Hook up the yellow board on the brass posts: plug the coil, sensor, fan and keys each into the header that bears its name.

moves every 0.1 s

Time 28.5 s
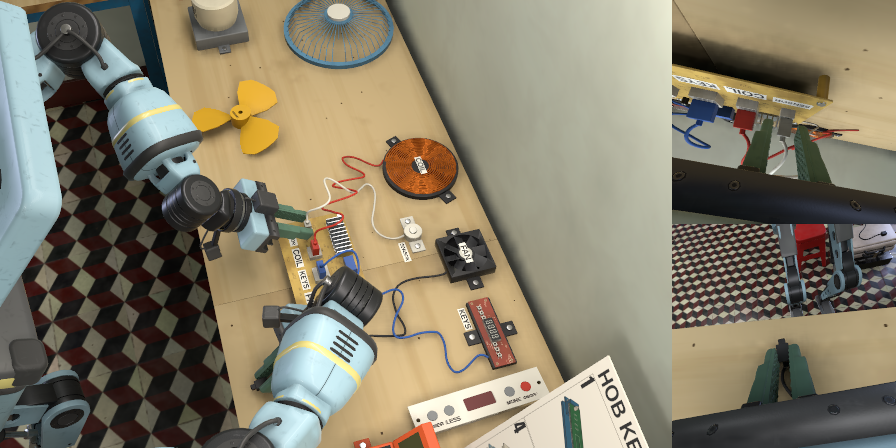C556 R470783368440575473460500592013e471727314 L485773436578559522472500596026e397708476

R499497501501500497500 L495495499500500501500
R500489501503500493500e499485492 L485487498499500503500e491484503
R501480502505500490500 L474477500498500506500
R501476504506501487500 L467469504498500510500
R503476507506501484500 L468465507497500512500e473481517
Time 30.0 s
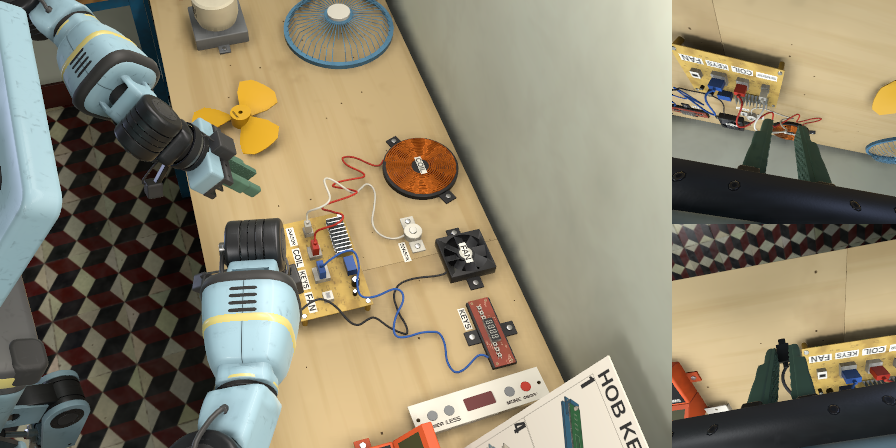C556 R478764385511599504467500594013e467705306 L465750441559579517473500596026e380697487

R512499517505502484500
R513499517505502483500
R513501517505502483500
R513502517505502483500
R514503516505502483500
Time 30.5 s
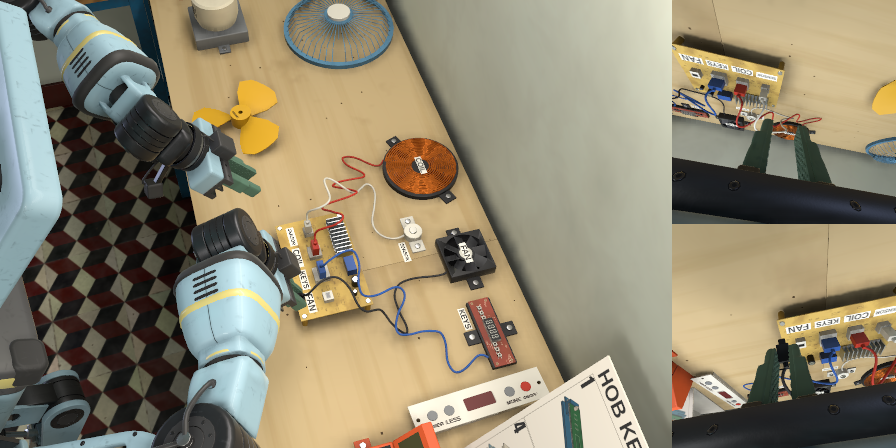C556 R485764395542590512471501596013e466701312 L465750441559579517473500596026e380698487

R514505515506502484500
R514507513505501484500
R514507511505501484500
R513509509504501485500
R511509506503500488500e501505509
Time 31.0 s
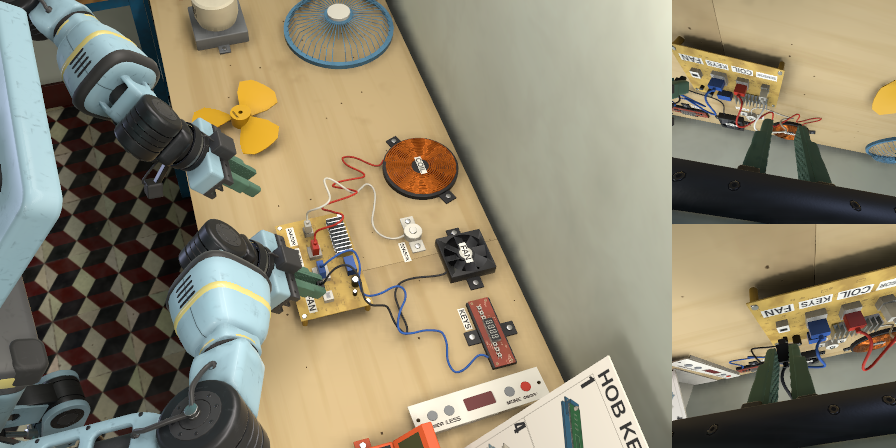C556 R493768401567572518474500596013e467704319 L465750441559579517473500596026e380698487

R508507504503500491500e500502507
R505504502502500494500e500502505
Re501503501
R500501500
hold
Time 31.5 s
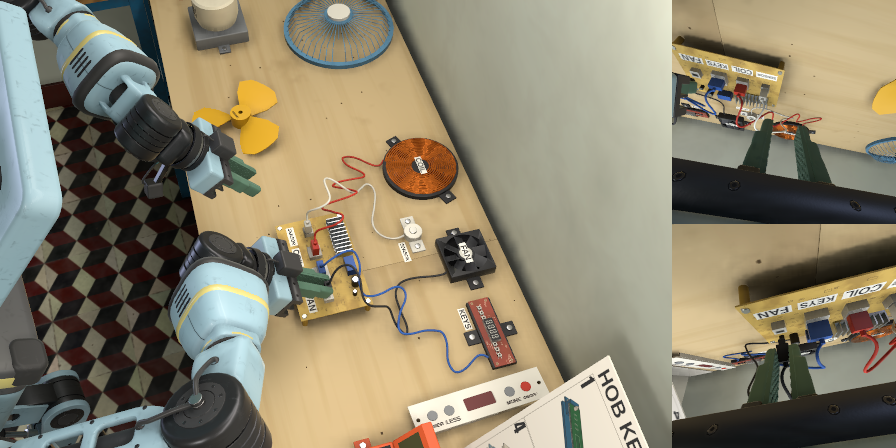C556 R495770403573565521473500596013e467705321 L465750441559579517473500596026e380697487

hold
R500501500
R500503500
R500505500
R500505500
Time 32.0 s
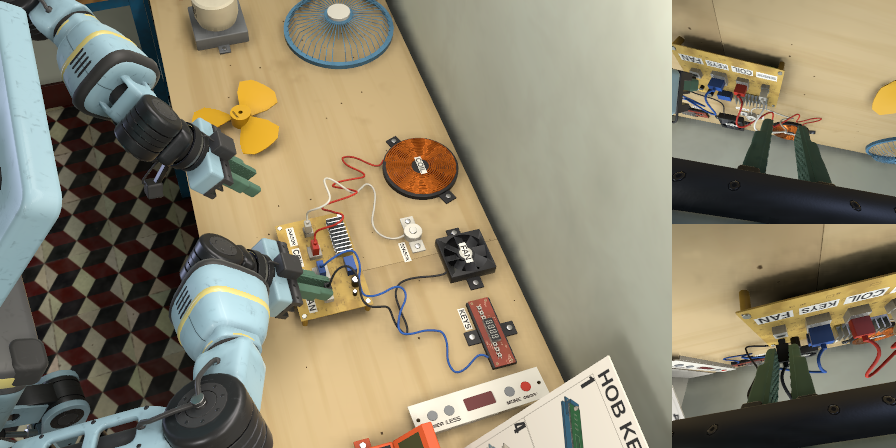C556 R495771403573565521473500596013e467706321 L465750441559579517473500596026e380697487

R500505500
R500506499
R501507498
R501508497
R501509499
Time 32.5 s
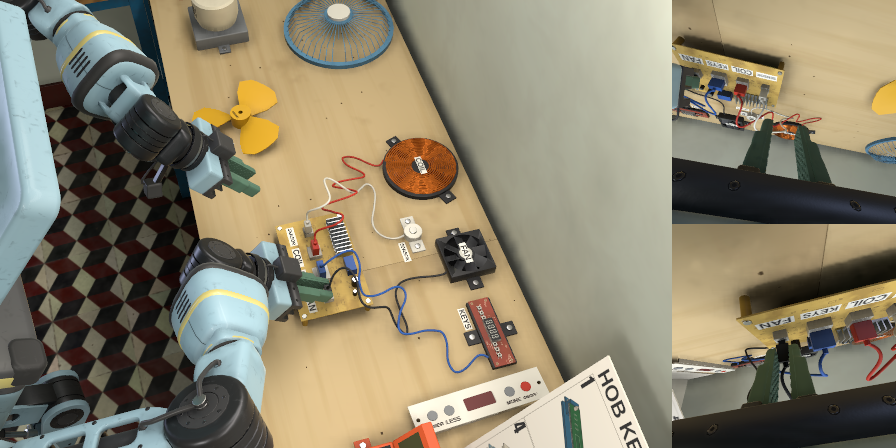C556 R495772403574564522473499596013e468707321 L464750441559579517473500596026e380697487

R500511501
R501512499
R502512496
R501509498
R501510500
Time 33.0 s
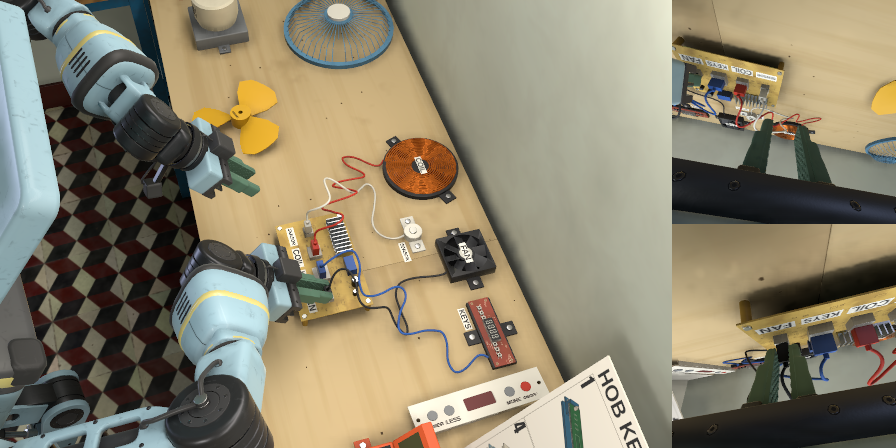C556 R495774403574563521473499596013e468708322 L464750441559579517473500596026e380697487

hold
R501510499
R501507499
R501504499
R501502499
R501500500
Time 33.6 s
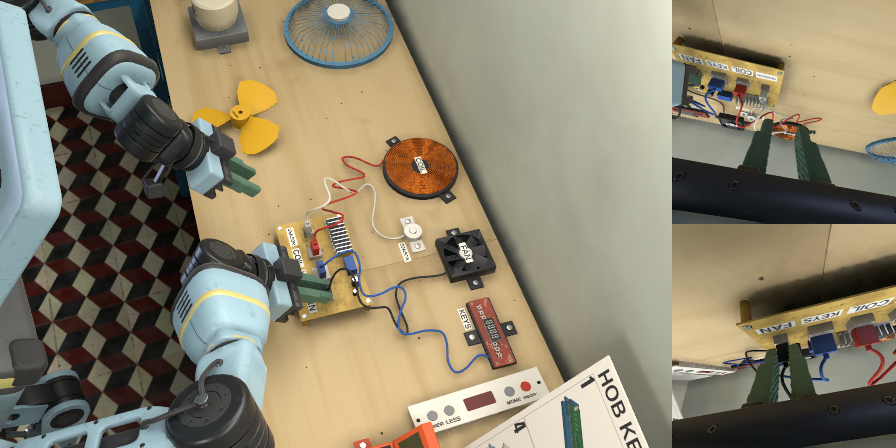C556 R495774403574564521473499596013e468708322 L465750441559579517473500596026e380698487

hold
hold
hold
R500500500500500500513
hold
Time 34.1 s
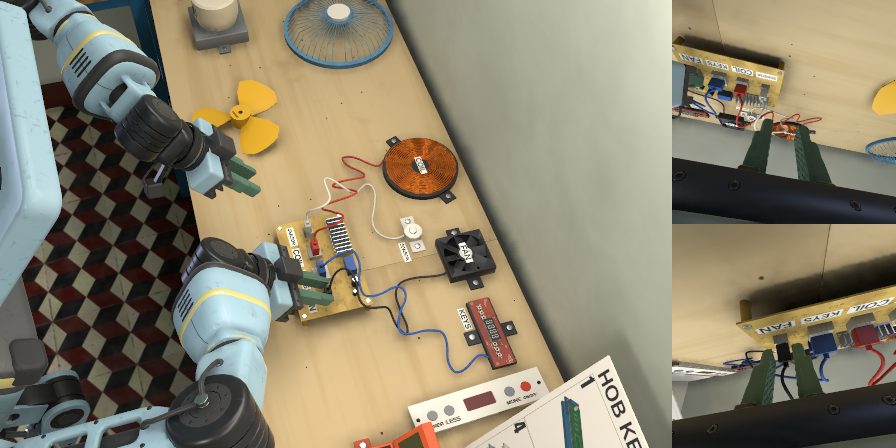C556 R495774403573565521473500596025e468708322 L465750441559579517473500596026e380697487

hold
hold
R499499499
R491492496499500502500
R481484493499500504500
R474474489498500508500
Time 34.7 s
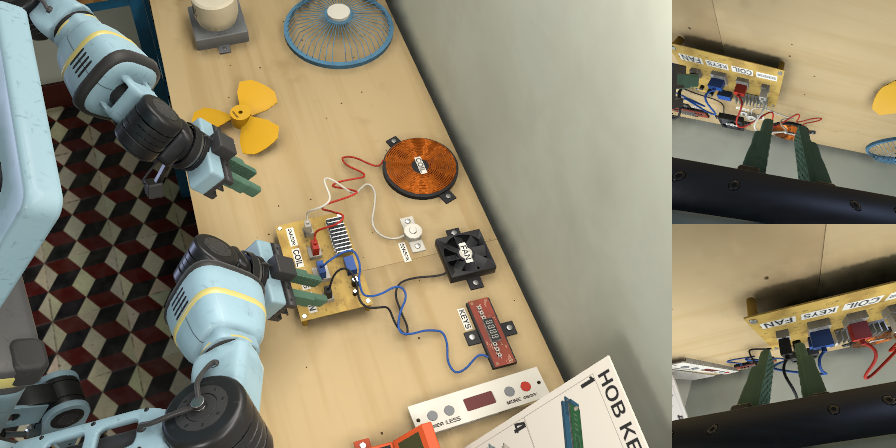C556 R491770401571567520473500596026e467705320 L465750441559579517473500596026e380697487

R473467486497500511500e491473484
R477466486497500512500e491476483
R481470487497500512500e496490483
R486477490497500510500e500500487
R491483492497500508500e500500491
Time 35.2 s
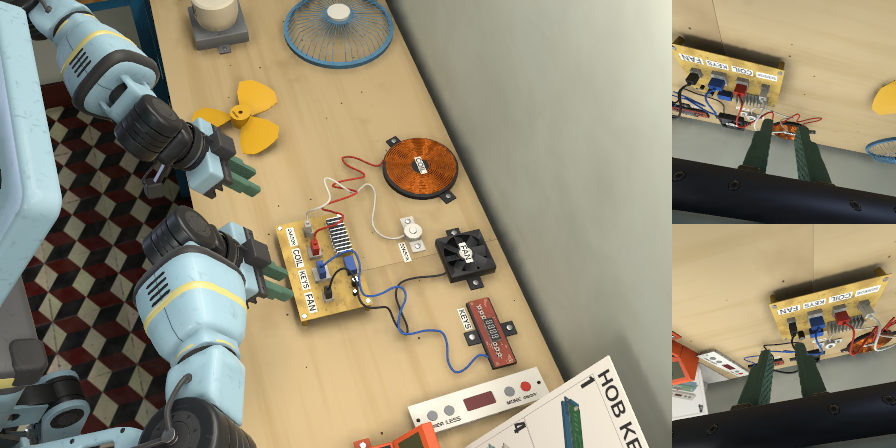C556 R479754394556581516473500596026e464697311 L465750441559579517473500596026e380698487

R496490496
hold
R500500500
hold
hold
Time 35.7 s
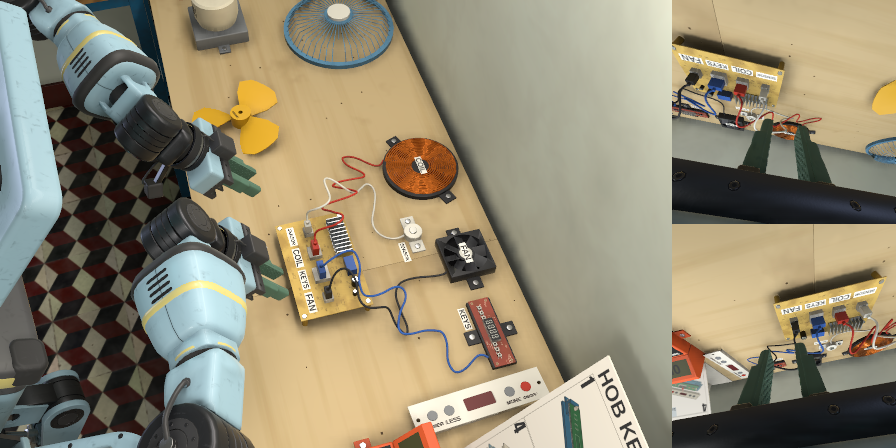C556 R478751393553583515473500596026e464696310 L465750441559579517473500596026e380697487

hold
hold
hold
hold
hold
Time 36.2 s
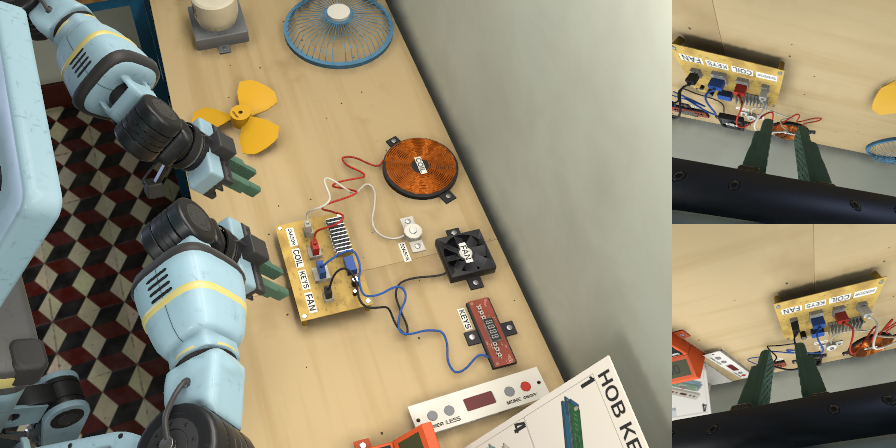C556 R478751393553583515473500596026e464696310 L465750441559579517473500596026e380697487

done
